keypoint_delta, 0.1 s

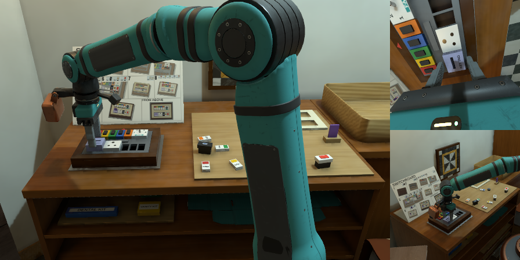R -308 463 857, 0 100 0, 3 0 -100, 54. Camera 1318, 0 46 89, 100 1 0

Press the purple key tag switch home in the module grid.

R500512500
